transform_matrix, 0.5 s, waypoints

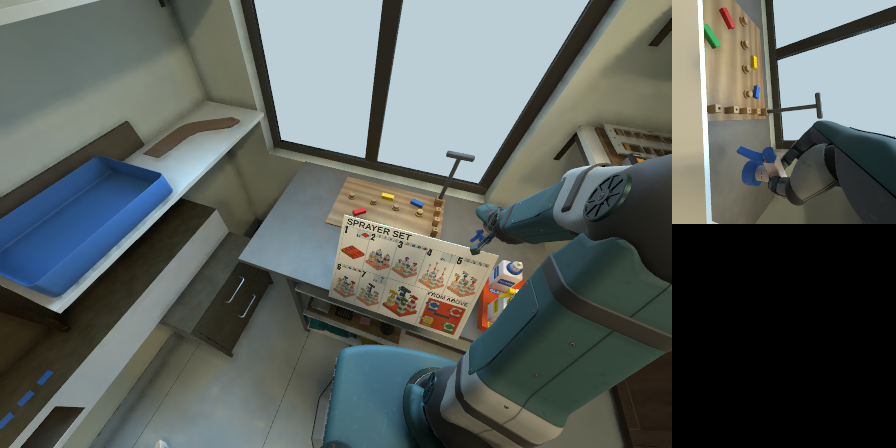R 531 -182 233, 17 -54 -83, 96 30 0, 2, tips 15 35 123, 16 58 125, 7 44 63. Base. Camera 13 187 825, 60 11 -79, 19 -98 0
matrix: -0.243 0.955 0.169 0.531 0.790 0.296 -0.537 -0.182 -0.563 0.003 -0.826 0.233; gripper: 0.002; thumb: 0.015 0.035 0.123; index: 0.016 0.058 0.125; middle: 0.007 0.044 0.063
base: 0.000 0.000 0.000

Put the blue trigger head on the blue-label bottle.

matrix: -0.075 0.996 0.056 0.478 0.819 0.093 -0.566 -0.275 -0.569 0.004 -0.822 0.243; gripper: 0.000; thumb: 0.016 0.048 0.119; index: 0.018 0.046 0.120
base: 0.000 0.000 0.001
